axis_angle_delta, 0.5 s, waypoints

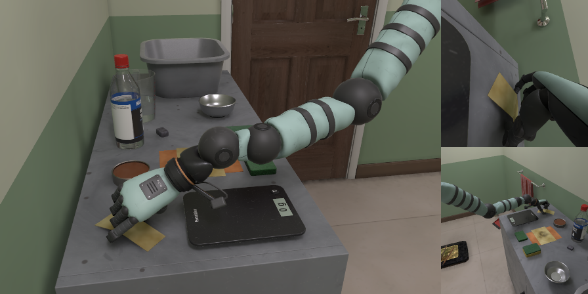R 742 -64 10, 31 -57 -76, 93 36 11, 37, tips 14 10 115, 24 82 116, 5 44 74, -11 40 66, -27 38 60. Base. Camera 880 544 480, -44 -78 -45, -87 49 1

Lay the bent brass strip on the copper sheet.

position: 0.2 -0.4 -0.8; rotation: 0.67 -0.37 0.64 0.2; gripper: 1.6; thumb: 0.2 1.1 -0.6; index: -0.2 -1.9 -0.6; middle: 0.0 0.0 0.0; ring: 0.0 0.0 0.0; little: 0.0 0.0 -0.1
base: 0.0 0.0 0.0
